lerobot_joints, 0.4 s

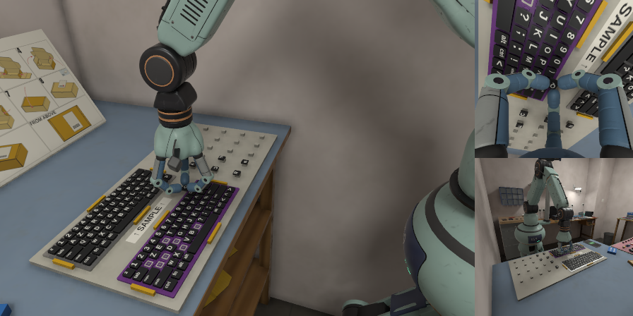R joints -4 33 102 -2 35 11, 478 36 31, 0 0 -100, 100 -9 1, 13, tips 0 -15 132, 13 7 132, -12 7 133. Torso joints 249. Base. Camera 180 513 435, 31 -80 -52, -94 -35 -2
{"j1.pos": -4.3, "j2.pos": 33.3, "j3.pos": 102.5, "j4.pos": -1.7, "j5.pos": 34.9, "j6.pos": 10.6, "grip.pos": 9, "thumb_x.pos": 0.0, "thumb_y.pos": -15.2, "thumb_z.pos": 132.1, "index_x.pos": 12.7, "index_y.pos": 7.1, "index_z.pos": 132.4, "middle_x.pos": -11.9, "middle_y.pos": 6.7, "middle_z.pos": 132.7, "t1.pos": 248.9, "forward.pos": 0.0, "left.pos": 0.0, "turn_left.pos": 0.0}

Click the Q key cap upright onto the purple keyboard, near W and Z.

{"j1.pos": -12.9, "j2.pos": 32.9, "j3.pos": 103.9, "j4.pos": -3.3, "j5.pos": 34.2, "j6.pos": -21.5, "grip.pos": 0, "thumb_x.pos": 0.0, "thumb_y.pos": -12.1, "thumb_z.pos": 130.3, "index_x.pos": 8.2, "index_y.pos": 4.2, "index_z.pos": 128.7, "middle_x.pos": -6.0, "middle_y.pos": 4.2, "middle_z.pos": 129.3, "t1.pos": 248.9, "forward.pos": 0.0, "left.pos": 0.0, "turn_left.pos": 0.0}
